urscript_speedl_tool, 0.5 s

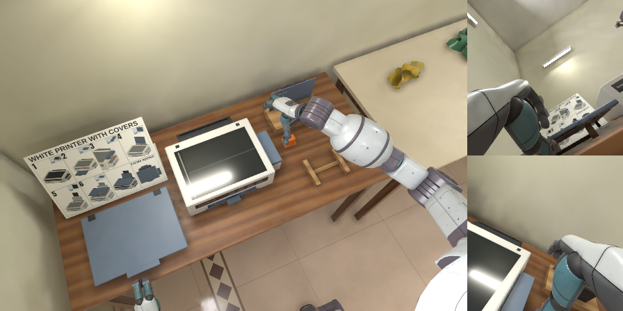R 146 1057 678, -17 98 -1, -39 -6 92, 119, tips 21 -26 145, 30 141 147, 6 140 148. L -328 1177 137, -37 27 89, 10 96 -24, 16, tips 21 -9 153, 29 -44 130, 7 -47 128. Base. Camera 1251, -1 89 46, 100 1 0

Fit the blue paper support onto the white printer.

speedl(in_tool([-0.148, 0.158, -0.090, 0.05, 0.15, 0.01]), a=5) # right
rq_move(8) # right
set_thumb([0.000, 0.016, 0.008]) # right
set_index([0.000, -0.035, 0.010]) # right
set_middle([0.000, -0.032, 0.006]) # right
speedl(in_tool([0.000, 0.000, 0.000, 0.00, 0.00, 0.00]), a=5) # left
rq_move(221) # left
set_thumb([0.000, 0.000, 0.000]) # left
set_index([0.000, 0.000, 0.000]) # left
set_middle([0.000, 0.000, 0.000]) # left
set_base([0.000, 0.000, 0.000])
